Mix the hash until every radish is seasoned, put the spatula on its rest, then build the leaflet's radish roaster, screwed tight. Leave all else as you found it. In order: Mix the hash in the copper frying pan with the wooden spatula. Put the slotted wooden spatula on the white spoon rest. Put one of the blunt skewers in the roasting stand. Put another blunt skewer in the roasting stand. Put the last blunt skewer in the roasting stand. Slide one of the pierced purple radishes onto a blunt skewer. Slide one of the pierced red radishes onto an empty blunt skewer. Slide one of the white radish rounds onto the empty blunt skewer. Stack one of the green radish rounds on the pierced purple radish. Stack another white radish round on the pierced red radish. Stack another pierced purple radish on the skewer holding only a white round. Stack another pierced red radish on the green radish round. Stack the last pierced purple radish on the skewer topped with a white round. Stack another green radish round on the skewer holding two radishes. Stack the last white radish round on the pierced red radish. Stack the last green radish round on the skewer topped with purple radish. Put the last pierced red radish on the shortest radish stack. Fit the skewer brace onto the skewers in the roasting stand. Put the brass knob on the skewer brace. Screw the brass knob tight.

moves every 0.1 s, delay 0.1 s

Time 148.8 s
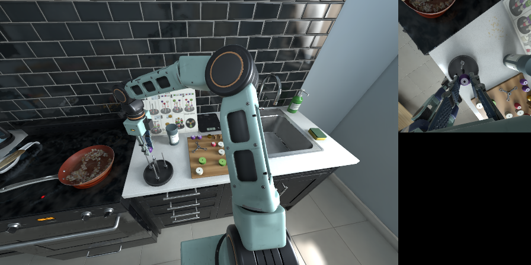C542 R437623356501600499518500598028e513528320

R489500500
hold
R500500500
hold
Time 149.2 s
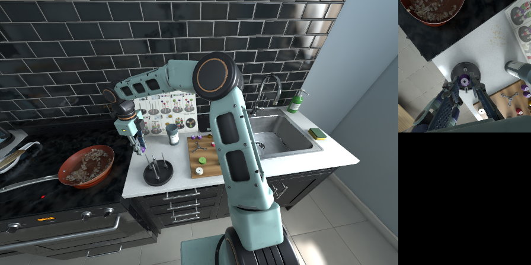C542 R431623356500600500518500598028e509530321

hold
R505506500
R509512499
R507514499
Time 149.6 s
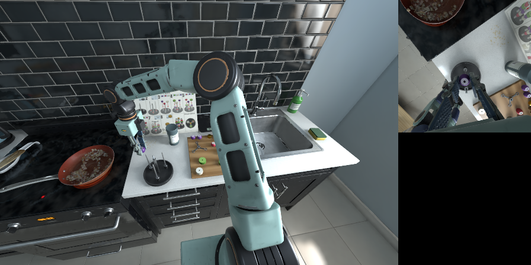C542 R432624356500600500517500598028e509530321

R503514499
R501520500
R500527501
R500535501e496515512
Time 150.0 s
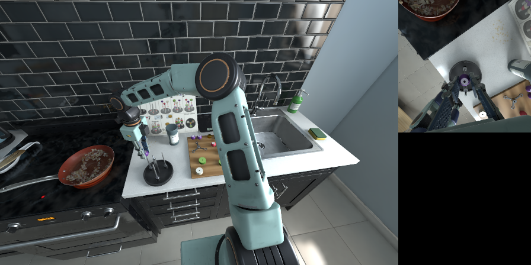C542 R434631356500600500517500598028e510531323

R500540500
R501538500
R500530500
R500522500
